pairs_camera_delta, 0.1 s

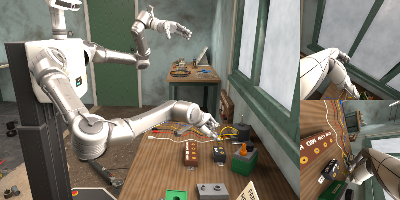R 280 156 931, 71 69 16, 14 -36 92, 0, tips 17 39 134, 17 60 135, 7 48 68, -11 46 60. L 148 -332 1138, 41 69 -59, -90 18 -40, 104, tips 9 10 133, 25 -112 135, 7 -113 135, -11 -113 131. Base. Camera 547, -2 -95 -30

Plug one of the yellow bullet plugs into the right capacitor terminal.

R: position x=+12 y=+15 z=-3 rotation rx=+0.0 ry=+0.7 rz=-1.0 thumb thumb_x=+5 thumb_y=+39 thumb_z=-20 index index_x=+8 index_y=-36 index_z=-22 middle middle_x=+0 middle_y=+0 middle_z=+0 ring ring_x=+0 ring_y=-1 ring_z=+0 | L: position x=+0 y=+0 z=+0 | base forward=+0 left=+0 turn_left=+0.0
